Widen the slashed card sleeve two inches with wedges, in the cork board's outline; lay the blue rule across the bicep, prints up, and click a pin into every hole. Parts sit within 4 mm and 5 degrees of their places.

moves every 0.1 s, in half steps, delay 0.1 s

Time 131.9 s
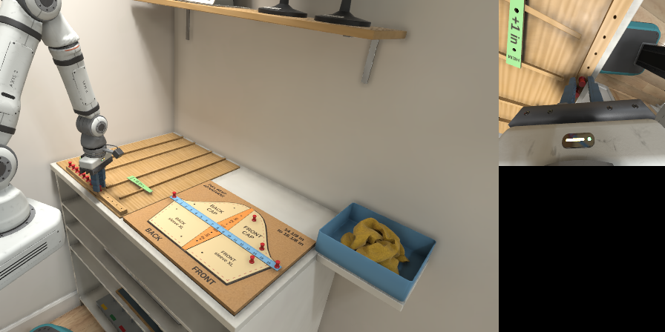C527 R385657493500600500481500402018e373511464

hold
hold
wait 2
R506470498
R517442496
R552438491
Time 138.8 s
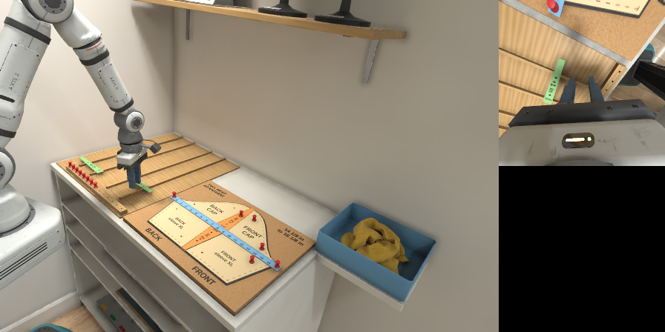C527 R414650492502600500481500402025e383510455

R381500522
R386502521
R403510517
R429516511501500504500
R462512507
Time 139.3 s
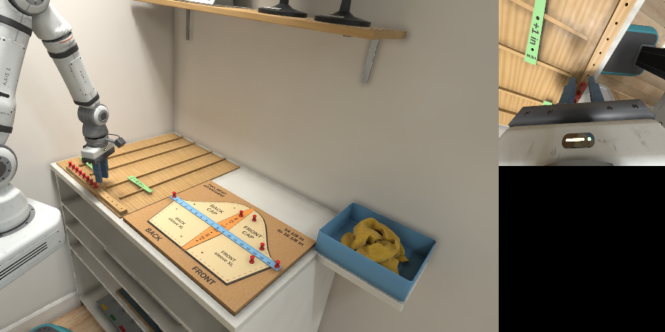C527 R385650496502600500481500402025e369508458

hold
R498500501
hold
hold
R500512500
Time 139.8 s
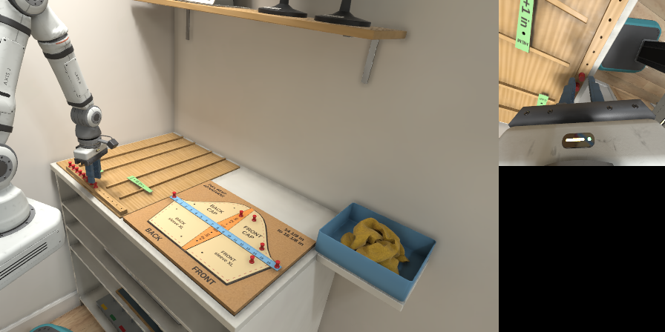C527 R380652497500600500481500402025e368509460

R500522500
R498528501
R498524501
R499516498
hold
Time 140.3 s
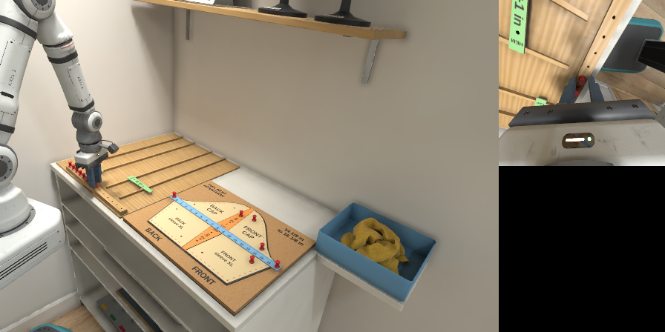C527 R380657497500600500481500402025e370511465

hold
R500500500500500500475
hold
hold
R500498500
hold
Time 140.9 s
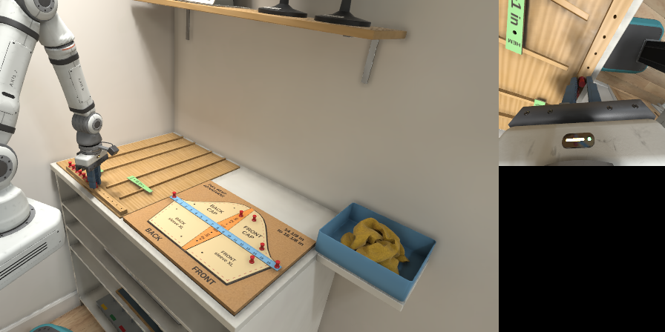C527 R380658497500600500481500402013e370512466

hold
hold
hold
R504470499
R517442499
R552438494
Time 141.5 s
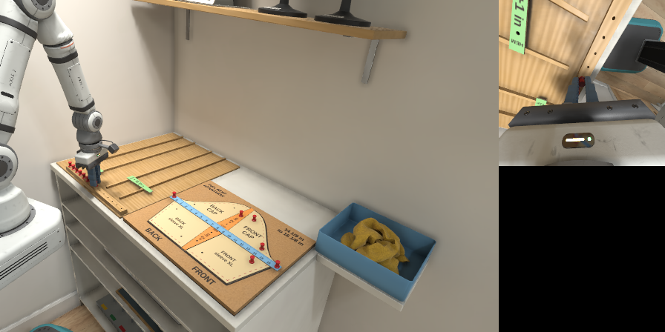C527 R381654497500600500481500402012e369511464

R588458491
R612482492
R619494491
R619500488
R622500488
